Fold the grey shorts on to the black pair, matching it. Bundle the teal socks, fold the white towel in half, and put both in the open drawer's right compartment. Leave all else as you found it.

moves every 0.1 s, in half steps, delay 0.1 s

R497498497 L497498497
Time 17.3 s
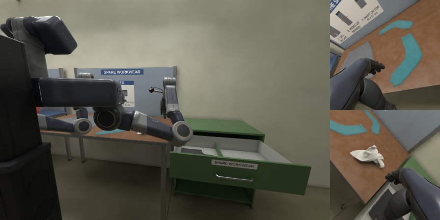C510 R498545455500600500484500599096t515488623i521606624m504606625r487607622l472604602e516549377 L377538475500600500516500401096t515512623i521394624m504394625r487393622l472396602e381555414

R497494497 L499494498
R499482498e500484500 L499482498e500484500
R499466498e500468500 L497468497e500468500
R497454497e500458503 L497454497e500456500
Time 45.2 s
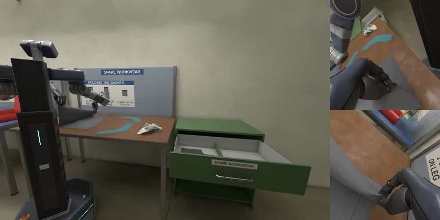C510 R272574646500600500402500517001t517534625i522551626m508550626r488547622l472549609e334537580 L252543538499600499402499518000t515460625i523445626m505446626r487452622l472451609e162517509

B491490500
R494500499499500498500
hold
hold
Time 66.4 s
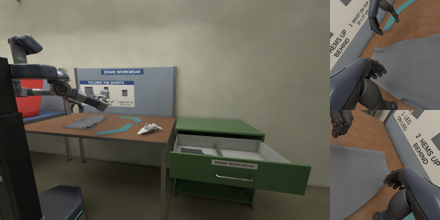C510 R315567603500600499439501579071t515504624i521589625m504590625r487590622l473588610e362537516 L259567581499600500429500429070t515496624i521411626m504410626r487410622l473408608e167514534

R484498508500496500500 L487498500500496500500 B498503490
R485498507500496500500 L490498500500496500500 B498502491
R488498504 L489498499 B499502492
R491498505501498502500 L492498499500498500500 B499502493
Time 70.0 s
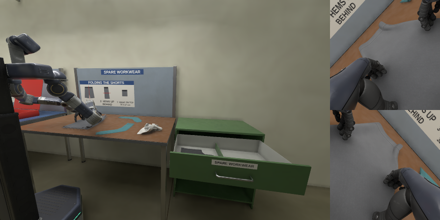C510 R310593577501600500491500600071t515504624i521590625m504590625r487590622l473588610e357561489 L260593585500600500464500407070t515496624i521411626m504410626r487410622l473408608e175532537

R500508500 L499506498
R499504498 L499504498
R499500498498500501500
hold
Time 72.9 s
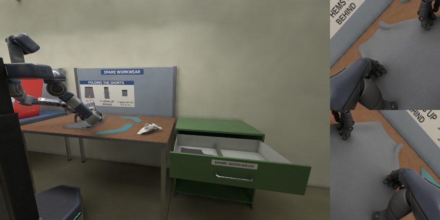C510 R310594577500600500491500600070t515504625i521588626m504589625r487588622l472588609e357561488 L260594585500600501464501407071t515496624i521411626m504410625r487410621l473408608e176533536

Rt502534495i499481498m500490499r500497500l500498500 Lt500495500i500503500m500505500l500505501
Rt503536491i499478496m500486498r500494500l500494500 Lt500495500i500504500m500505500r500505500l500506501
Rt503531489i499477495m500482497r500487500l500488500 Lt500495500i500506500m500505500r500505500l500505500
Rt502520491i500481495m500483497r500485500l500486499 Lt500494500i500505500m500505500r500505500l500504500
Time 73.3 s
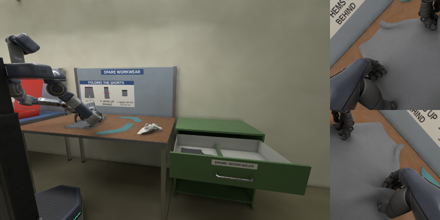C510 R310595577500600500491500600025t516535621i520572624m504579624r487582622l472583610e357561488 L260594585500600501464501407066t515494624i521413625m504413625r487414621l473413609e175533536

R502504496t501512495i500484496m500486498r500487500l500488499 Li500505500m500505500r500505500l500504500
R502506496i500485496m500490499r500491500l500491500 L497506497t500494500i500505500m500505500r500505500l500504500
Rt501512495i499484496m500491499r500493500l500494500 L497506497498498501500t500494500i500505500r500505500l500504500
Rt501514493i499483495m500490498r500493499l500495500 Li500505500m500505500r500505500l500504500
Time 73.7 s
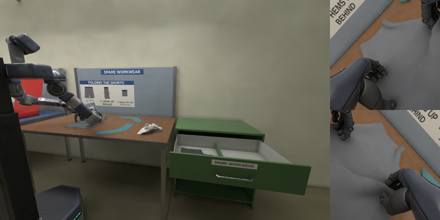C510 R310595577500600500491500600003t518545618i521563624m504564623r487566622l472566609e357561488 L260594585500600501464501407057t515491624i522418625m504418625r488419621l473420609e176533536

Rt501516493i499482495m500490498r500494499l500495500 L497508500t500494500i499505500r500505500l500504500
Rt501517492i500482494m501490497r500494499 Li499505500m500504500r500505500l500504500
Rt501518491i500481493m501489497r500494500l500496500 Lt500495500i499505500m500504500r500505500l500504500
Rt501519490i500480492m501489496 L496510498t500495500i499505500m500504500r500505500l500504500
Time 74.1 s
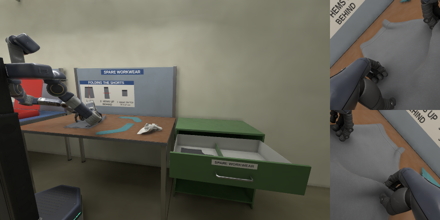C510 R310594577500600500491500600002t518545619i520561625m504562625r487561622l472561609e357561488 L260594585500600501464501407051t515487624i522421625m504422625r488424622l473425609e176533536

Rt501520490m500489496r501495499l501497500 Lt500495500i500505500m500504500r500505500l500504500
Ri499480492m500489496 Lt501494500i500505500m500504500r500505500l500504500
Rt501521490r501496499 L496508498i499506500m500504500r500505500l500505500
R503508497i499479492m500488496r500495499l500499500 Lt500494500i499506500m500504500r500505500l500505500
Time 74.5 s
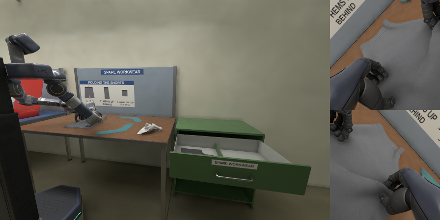C510 R310594577500600500491500600001t519545619i520561625m504561625r487559623l473557609e357561488 L260594585500600501464501407045t515485624i522424626m504426625r488430622l473430609e176533536

Rt501521489 Lt500494500i499506499m500504500r500505500l500505500
Rt501522489i500478492l500499500 Li499507499m500505500r500505500l500505500
R505508496i500478491m501488495r501496499l500498500 L496510498t500494500r500505500l500505500
Rt501523488i499478491r501495499 Lt500494500m500505500r500506500l500506500
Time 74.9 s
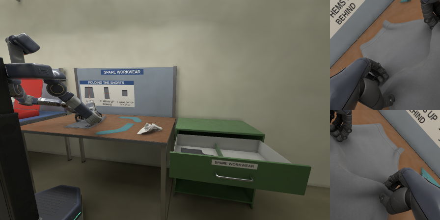C510 R310594577500600500491500600001t519544620i522560626m503560626r487557623l473556609e357561488 L260594585500600501464501407036t515481625i521429625m504431625r488435622l473437609e176533536

Ri497477491m501487495l500498500 Lt500494500i500504500m500505500r500506500l500506500
R502508496 Lt500493500i500504500r500506499l500506500
Rt501524488 L496508498t501493500i500504500m499505500r500506499l500506500
Rt502525487i504477491m502488495r500497499l500499500 Lt500492500i500505500m499505500r500506500l500506500
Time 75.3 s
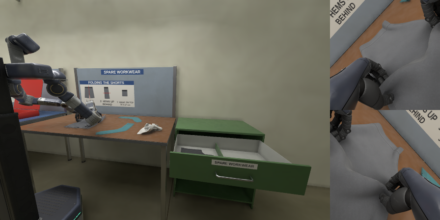C510 R310594577500600500491500600000t518544620i516560626m503558626r488554622l473554609e357561488 L261594585500600501464501407028t515477625i521433625m505435625r488441622l472444610e176533536

Lt500492499i500505500m500505500l500506500
Ri504476490m501487494r500497499l500499500 Lt500492499i500505500m500505500r500505500
R503506497 Lt500492499i500506500m500505500r500506499
L494508499i500506500m500506500r500506499
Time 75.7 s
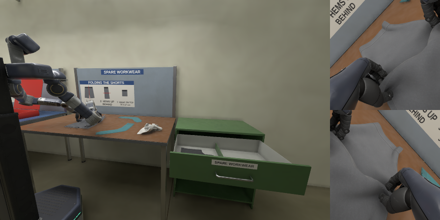C510 R310594577499600500491500600000t519544621i517560626m504558626r487553622l472553609e357561488 L261594585500600501464501407017t515471625i521437626m504439626r488446622l472451610e176533536

R503508497499502498500t501526486 Lt500493500i500507500m500506500r500506499
Lt500493499i499507499m500506499
Rl500499500 Lt500497499i499508499m500502499
Ri503475490r500498500 Lt500498499
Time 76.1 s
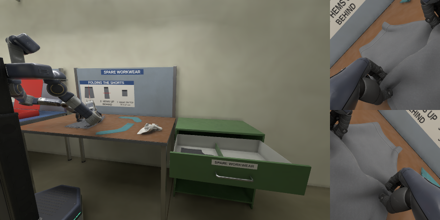C510 R310594577500600500491500600000t519545621i517560626m503558626r487552622l472553609e357561488 L261594585500600501464501407010t515468625i521442626m504444626r487451622l472451610e176533536

Lt501482495i499510497m500505498r500499500l500498500
Lt503468487i499517492m500509496
L493510498t505459480i498522489m501512494
Rm502487494r501498499 Lr500501500
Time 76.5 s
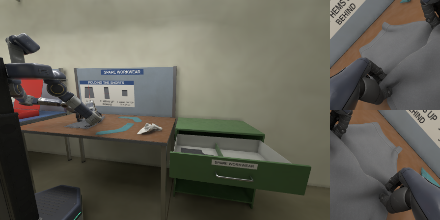C510 R310594577500600500491500600000t519544621i516560626m503558626r487552622l472552609e357561488 L261594585501600501465501407005t516464624i522444626m503444626r487450622l472449610e176533536

hold
L496510498
Lm500513494l500501500
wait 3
R503506497 L496508498
hold
R504508499
hold
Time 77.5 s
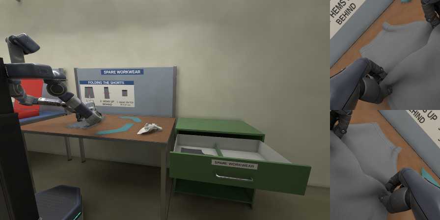C510 R310594577500600500491500600000t519544621i516560626m504558626r488551622l472552609e357561488 L261594585500600501465501406004t517463624i524444626m504444626r487450622l472450610e176533536

hold
hold
R505506496 L496510498
hold
hold
R504508499 L495508497
hold
Lr501502499
hold
hold
L496510498
hold
L496508498
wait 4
R503498497 L496500498
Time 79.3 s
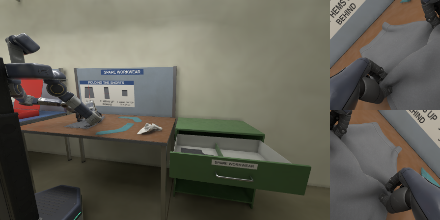C510 R310594577500600500491500600000t519544621i516560626m504558626r488551622l472552609e357561488 L261594585500600501465501406004t517463624i524444626m504444626r488450622l472450610e176533536

R503490497 L496492498
R504478499t501527485m500487494 L496480498i496522490
R503468497 L497470497
R500464497l500499500 L499466498t504463481
